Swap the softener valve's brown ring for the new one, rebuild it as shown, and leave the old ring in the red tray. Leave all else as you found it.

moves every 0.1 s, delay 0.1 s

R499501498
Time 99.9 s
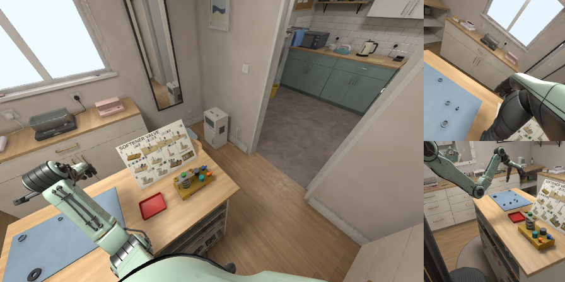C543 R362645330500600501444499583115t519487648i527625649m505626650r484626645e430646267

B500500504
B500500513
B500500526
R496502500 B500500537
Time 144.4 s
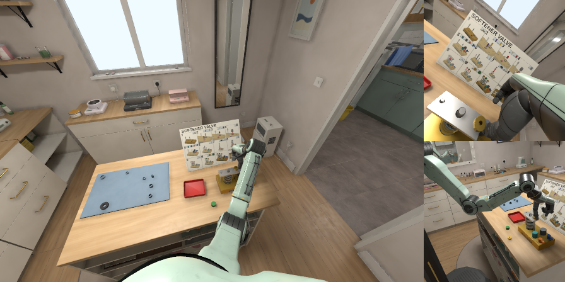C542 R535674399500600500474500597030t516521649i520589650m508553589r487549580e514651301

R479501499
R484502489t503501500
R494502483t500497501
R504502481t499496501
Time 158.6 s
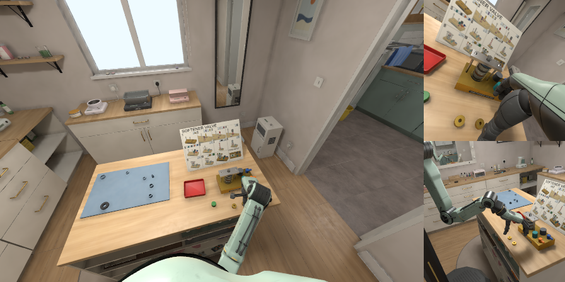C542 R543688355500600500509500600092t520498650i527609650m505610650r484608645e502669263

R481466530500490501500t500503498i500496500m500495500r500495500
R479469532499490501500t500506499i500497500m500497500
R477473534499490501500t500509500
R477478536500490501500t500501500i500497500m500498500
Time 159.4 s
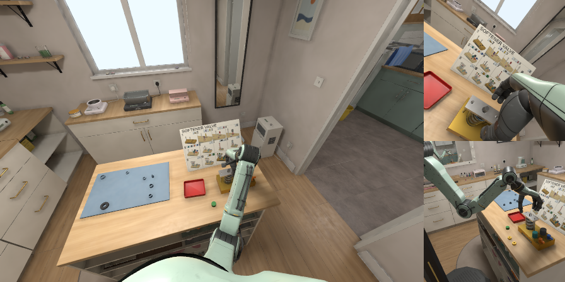C542 R525666381501600499478501598068t520511649i527597650m505598650r484600645e508658291

R498512504
R500505501
R500503501501500500500
hold
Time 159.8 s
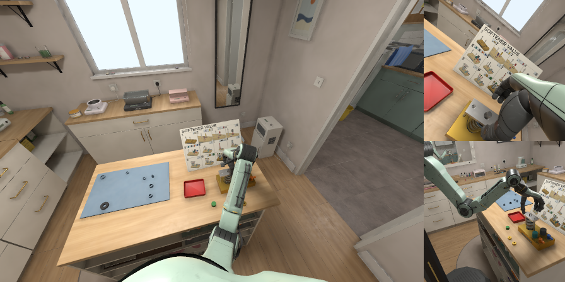C542 R523669384500600499475501597068t520512649i527599650m505599650r484600645e508658292

hold
hold
R500518502
R499535502
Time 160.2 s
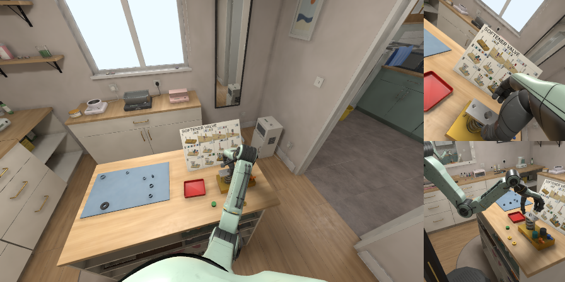C542 R523670384500600500474500597068t520512649i527599650m505599650r484600645e508658291

R499539501500499500500
R499533502
R500520502
R500508501
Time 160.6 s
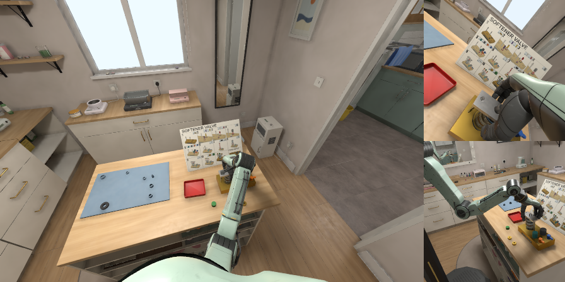C542 R523684384500600500473500596068t520512649i527599650m505599650r484600645e506661286

hold
hold
Rt500501500i500498500m500498500r500498500
Rt500505500i500495500m500495500r500495500
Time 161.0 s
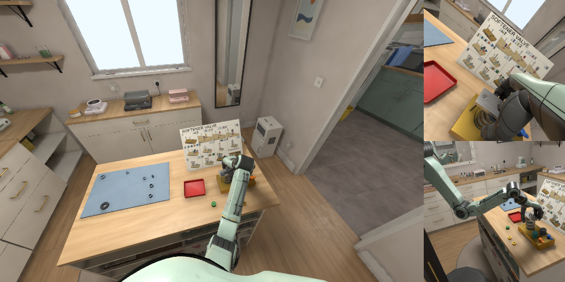C542 R523685384500600500473500596068t520513649i527599650m505599650r484600645e506661285

Rt500508500i500492500m500492500r500492500
Rt500510500i500490500m500490500r500490500
Rt499511500i500489500m500490500r500489500
Rt499509500i500495500m500495500r500495500
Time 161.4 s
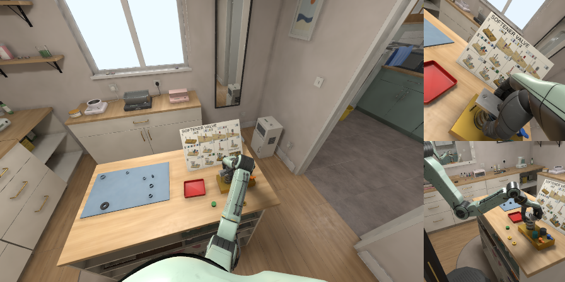C542 R523685384500600500473500596049t520521649i527589650m505590650r484590645e506661285

Rt500502499i500499499m500500499r500496500
Rt501507498i500497499m500499499
Rt501512498i500493499m500497499
Rt501513498
Rt501514498i500491499m500494499r500499500
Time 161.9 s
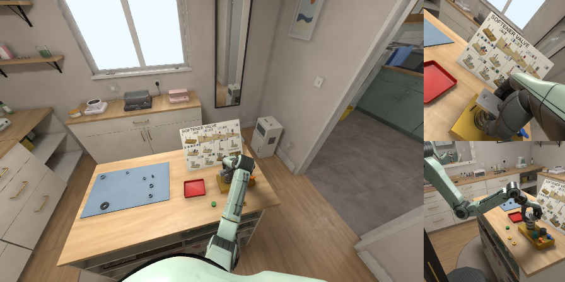C542 R523686384500600500473500596047t520523649i527588650m505589650r484584645e506661285

Ri500490498r500498500
R500500502t501514498
R500493502
R500483502
R499475501
R499468501
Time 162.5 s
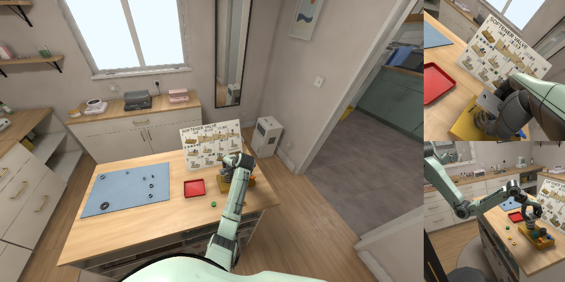C542 R523682384500600500473500596046t520522649i528587650m505588650r484582645e506661286

R500459502
R499453502
R494454498
R487460492
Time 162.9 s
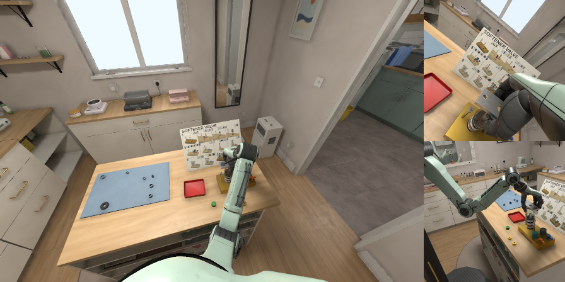C542 R523664384500600501474499596046t520522649i528587650m505588650r484582645e508657293

R476478483
R467497477
R464514474
R464524475
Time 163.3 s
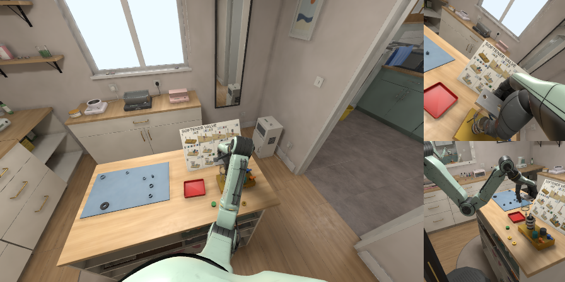C542 R513653377500600501474499596046t520522649i528587650m505588650r484582645e505657293

R466531477
R469534478
R471536479
R471537480
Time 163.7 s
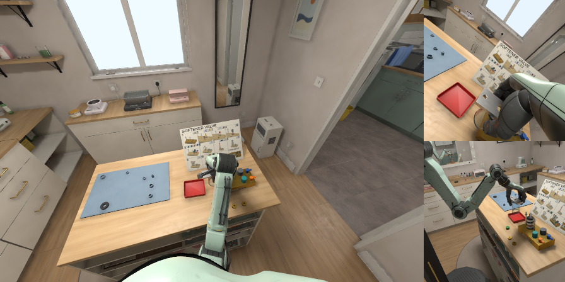C542 R499665365501600500474500596046t520522649i528587650m505588650r484582645e497665277

R473539481
R475541482
R479542485
R483540489
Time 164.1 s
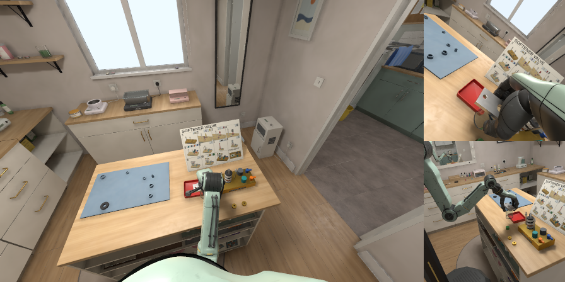C542 R487682356500600500474500596046t520522649i528587650m505588650r484582645e492670258

R491531494
R497521499
R499511501
R500505501t502515498i499491499
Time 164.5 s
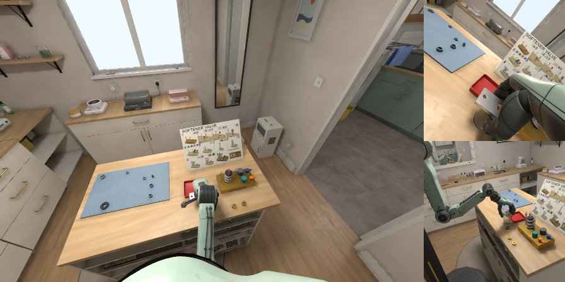C542 R482695353500600500473500596046t520522649i528587650m505588650r484582645e491671249

hold
hold
hold
hold
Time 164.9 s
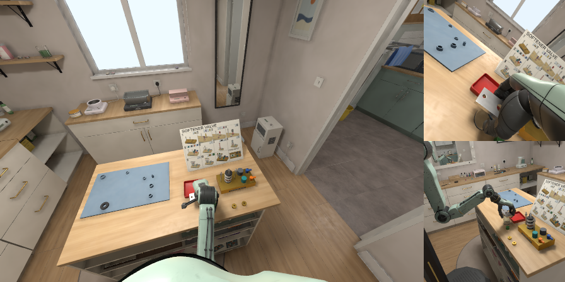C542 R483696352500600500473500596046t521523649i527588650m505588650r484582645e491671248

R499502501t501507499i500495499m500497499
R499503501t499500500i500499500m500499500
R500502501t500499500i500501500m500501500r500501500
R500500501
R499499502t500500499i500501500m500502500r500502500
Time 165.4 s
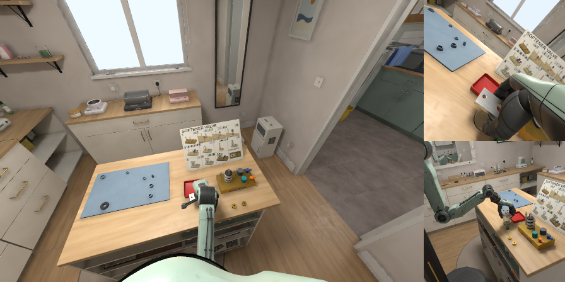C542 R483696352500600500473500596049t521521649i527589651m505589650r484582645e491671248

R499497502t500499500i500501500r500502500
R500490502t500496500i500505500m500505500r500505500
R502481502t499493500i500508500m500508500r500512500
R508470507t499493500i500508500m500507500r500514500
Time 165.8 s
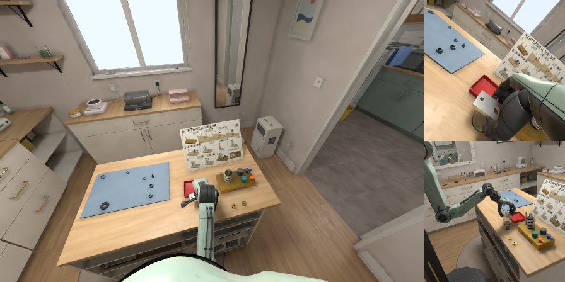C542 R483692353500600500473500596056t520518649i527592651m505593650r484587645e491671249

R515462514t499497500
R524464521
R531470526
R535477529
